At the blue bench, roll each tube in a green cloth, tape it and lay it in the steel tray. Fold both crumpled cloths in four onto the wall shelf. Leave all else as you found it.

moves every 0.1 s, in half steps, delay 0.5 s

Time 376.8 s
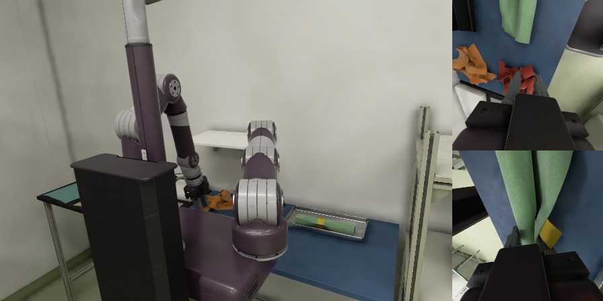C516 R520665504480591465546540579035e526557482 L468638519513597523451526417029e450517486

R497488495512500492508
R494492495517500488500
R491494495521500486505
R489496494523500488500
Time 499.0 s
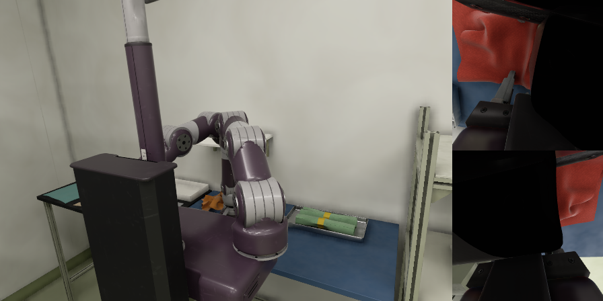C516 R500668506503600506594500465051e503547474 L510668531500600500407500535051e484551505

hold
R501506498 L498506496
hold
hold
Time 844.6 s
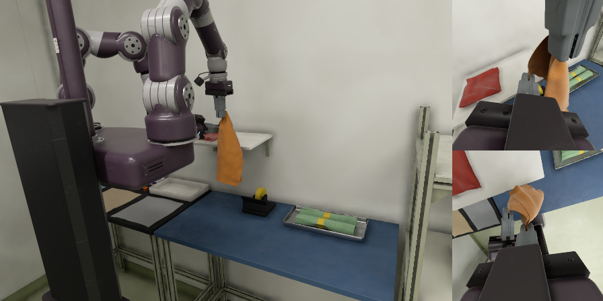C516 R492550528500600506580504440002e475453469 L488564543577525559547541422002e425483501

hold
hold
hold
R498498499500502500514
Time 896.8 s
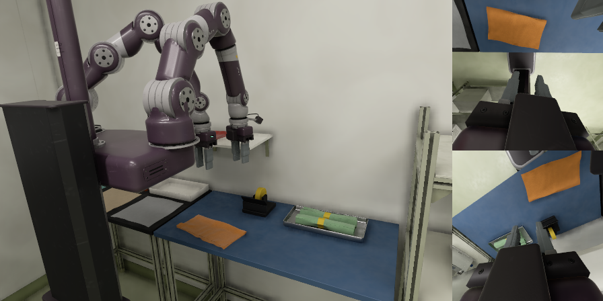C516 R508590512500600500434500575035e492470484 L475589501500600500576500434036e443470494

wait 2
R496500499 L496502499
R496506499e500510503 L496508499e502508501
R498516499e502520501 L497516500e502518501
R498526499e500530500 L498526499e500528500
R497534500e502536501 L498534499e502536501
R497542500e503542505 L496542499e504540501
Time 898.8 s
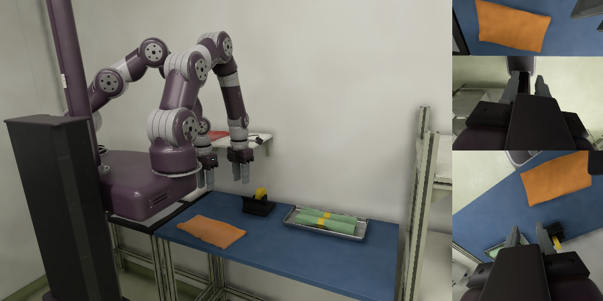C516 R508611512500600500434500575035e492491485 L475611501500600500576500434036e444491495

R498530499e500536500 L497532500e500534500
R497532497e500534500 L498532499e500534500
R498534499e502536501 L498534499e502536501
R497532500e500536500 L498532499e500534500
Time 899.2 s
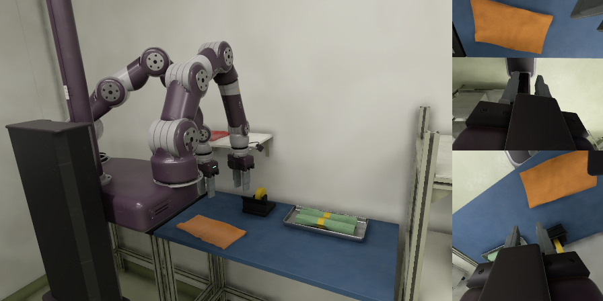C516 R508617512500600500434500575035e492496485 L475617501500600500576500434036e444496495

R497532500e500536500 L497532500e500534500
R496532499e500536503 L496534499e500534500
R497530497e502534501 L496532499e500534500
R498532499e502534501 L498532499e500534500
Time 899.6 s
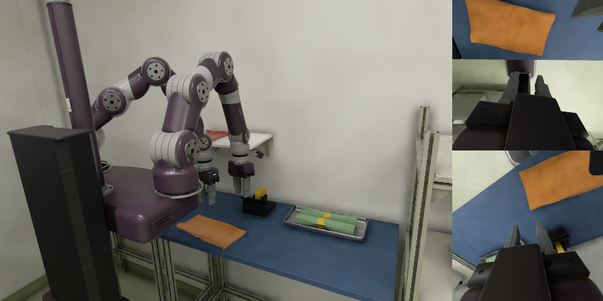C516 R508624512500600500434500575035e492503485 L475624501500600500576500434036e444503495

R498532499e502536501 L498532499e500534500
R497532500e500536500 L498532499e500534500
R497532500e500536500 L497532500e500534500
R497532500e500536500 L496532499e500534500
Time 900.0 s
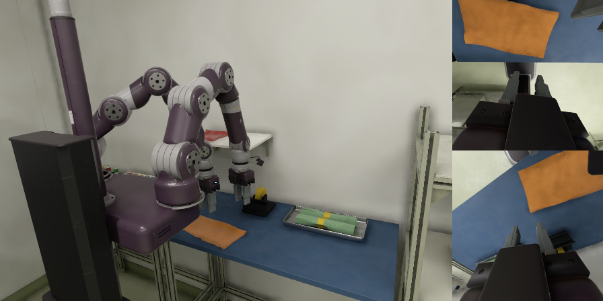C516 R508632512500600500434500575035e492511485 L475632501500600500576500434036e444511495

R498530499e500534500 L497532500e500534500
R498532499e502534501 L498532499e500534500
R497532497e502534501 L498532499e500534500
R497532500e499536502 L498532499e500534500
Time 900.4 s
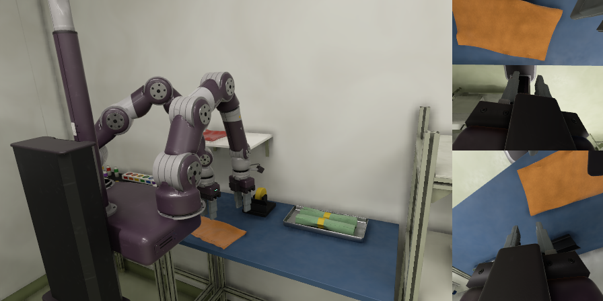C516 R508639512500600501434500575035e492518485 L475639501500600500576500434036e444518495

R497530500e500534500 L497532500e500534500
R498526499e498530499 L497526500e497530500
R498516499e497524495 L498516499e493522499
R497506500
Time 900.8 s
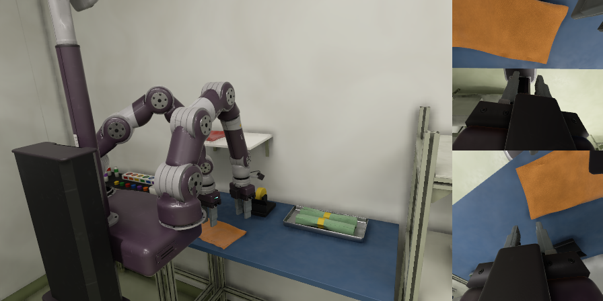C516 R508647512500600500434500575035e492527485 L475647501500600500576500434036e444527495

L496502499
hold
hold
R498500499
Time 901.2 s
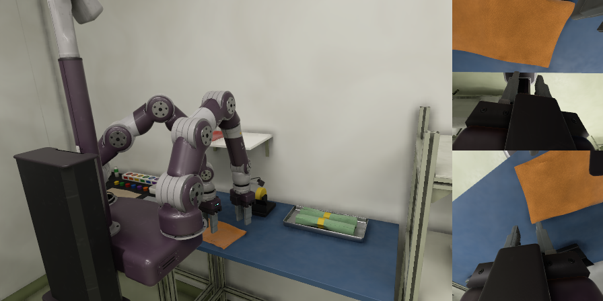C516 R508653512500600500434500575035e492533484 L475653501500600500576500434036e443533494

hold
R496502502 L505502497
R492508507499498502496 L512504494501500498496
R490516512497496500500 L519510492
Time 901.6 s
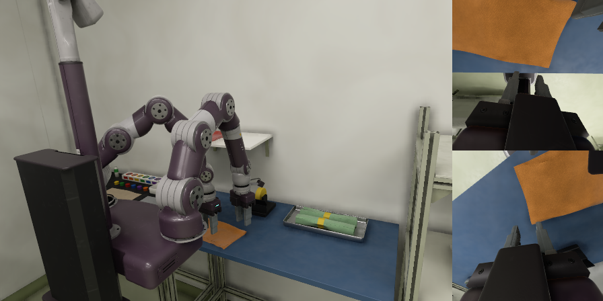C516 R508653512500600500434500575035e492534484 L475653501500600500576500434036e443534495

R487520516497494500500 L528516491501498498500
R487522516499494502500 L528520491
R490522512499494502500 L526520490503500497500
R491522511 L523524490
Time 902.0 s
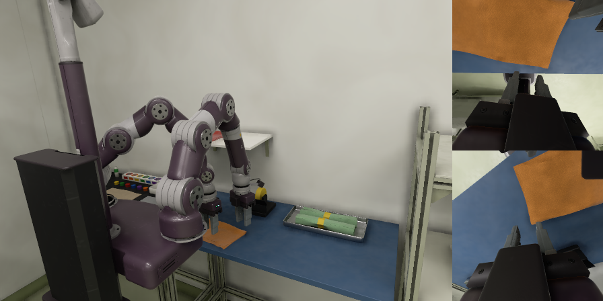C516 R508654513500600500433500575035e492534484 L476654501500600500576500434034e443534494

R491522508500496500500 L522526492
R493520505 L518524494
R496514502500498500500 L512518494
R496506502 L505510497
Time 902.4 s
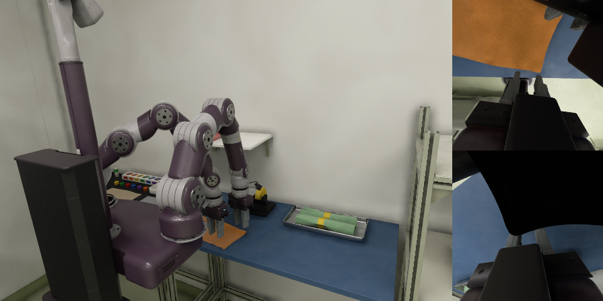C516 R506659516499600498430500571031e492539489 L483658499501600501576500435032e448540492

R497502500
R497500500500500500500
R498498499 L497498500501500498500
hold
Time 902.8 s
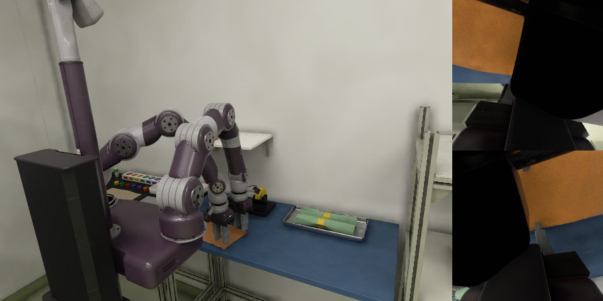C516 R505663517499600498429501570031e492542491 L487663498501600502576500435032e451544492

hold
hold
R497498500
hold
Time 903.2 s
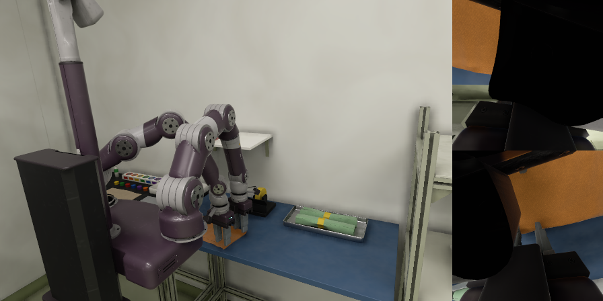C516 R505664518498600498428501570031e492543492 L487664497501600502576500435032e452546492

R499498502 L497498500
R499498502
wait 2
R493502502 L493502505
R491504505 L488504508
R491506505 L488508508
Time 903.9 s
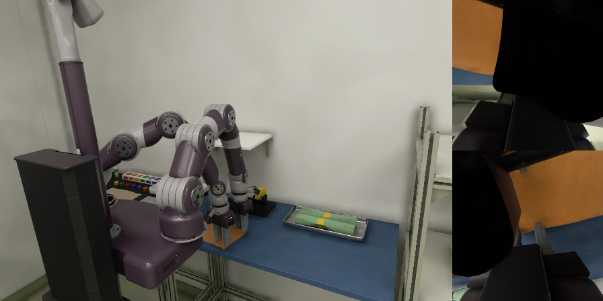C516 R505664518498600498428501570031e492543492 L487664497502600502576500435032e452545491

R492508504 L491508505
R494510501 L493508502
R497508500 L497508500
R498504499500500500497 L498504499
hold
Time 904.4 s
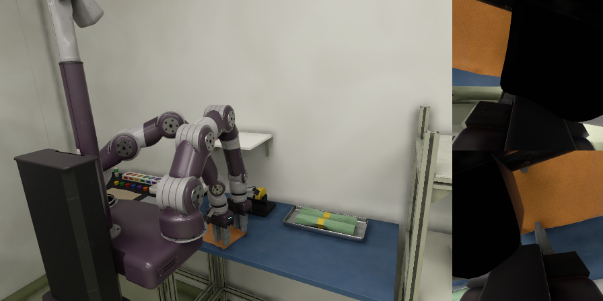C516 R504665519498600498428501570031e491544493 L486665499502600502576500435032e452546493

hold
hold
hold
hold
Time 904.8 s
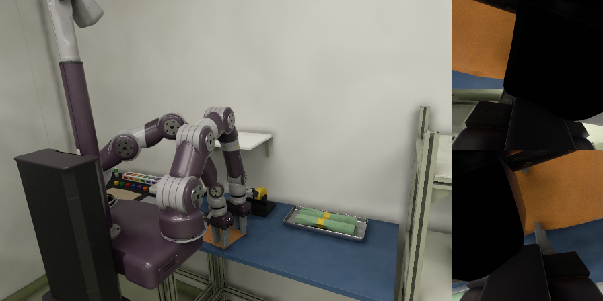C516 R503667519498600497428501570028e491546494 L485667499502600502576500435032e452547493

R497500500 L497500500
R497502500 L497502500
R498504499 L498504499
R498504499 L498504499
R498504499 L498504499
R498504499 L498504499500500500497
R498506499 L497504500
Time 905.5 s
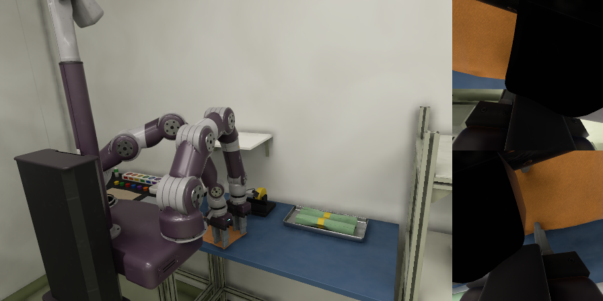C516 R503667519498600497428501570028e491546494 L485667499502600502576500435032e452547493

L497506500
hold
hold
R498506499500500500496 L497504500500500500496
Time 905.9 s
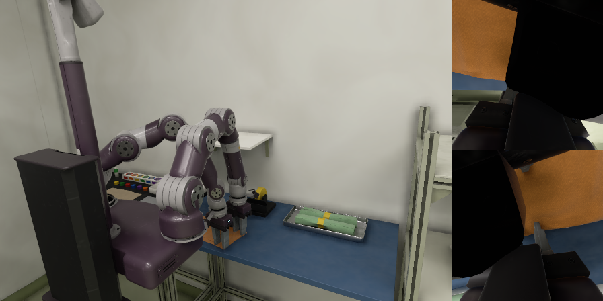C516 R503668519498600497428501570028e492547494 L485668499502600502576500435032e453548493

hold
R496504499
hold
R498504499502500501497 L497504500500500500496
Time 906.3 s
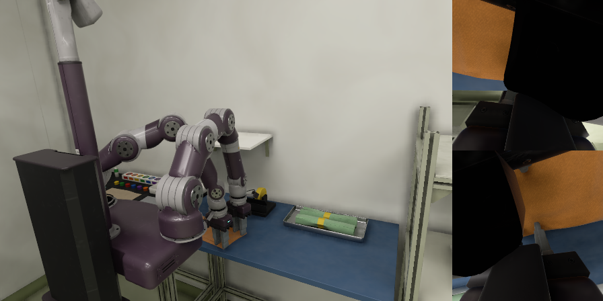C516 R503668519499600497428501570028e492547495 L485668499502600502576500435029e453548493

hold
hold
hold
R497506497500500500497 L498504499500500500496
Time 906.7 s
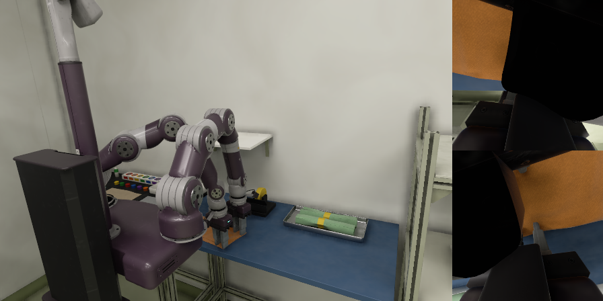C516 R503668519499600497428501570025e492547495 L485668499502600502576500435025e453548493

hold
R496504499
R497504500499500502500 L497504500
R498504499499500502496 L497504500500500500497
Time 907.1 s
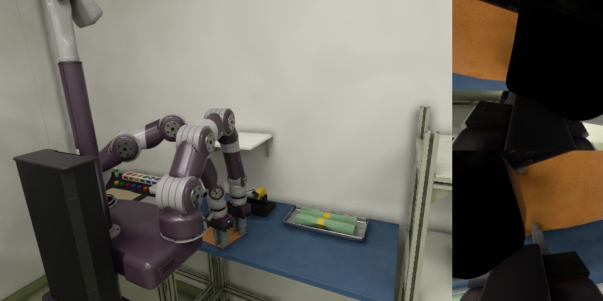C516 R503668519499600498428500570022e492547494 L485668499502600502576500435022e453548493

hold
hold
R497506497
R497506497500500500497 L497504500500500500496
